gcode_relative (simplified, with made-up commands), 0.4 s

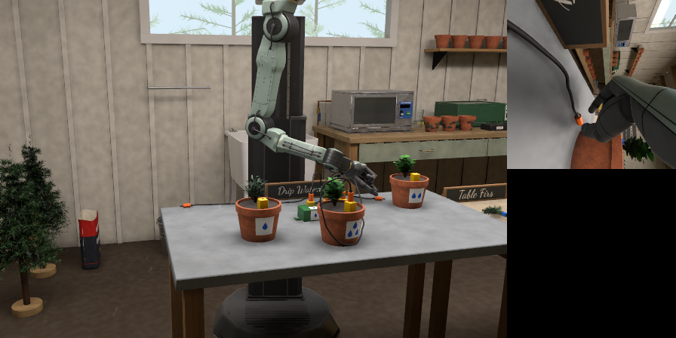R 108 397 43, 15 75 -64, -96 26 8, 14, tips 19 33 149, 20 79 150, 8 52 90, -13 49 80. Base. Camera 1983 -127 543, -98 1 -21, 1 100 0

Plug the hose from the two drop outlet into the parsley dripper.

G91 G1 X1.5 Y5.3 Z-24.5 A0.0 B0.0 C0.4 S13.9
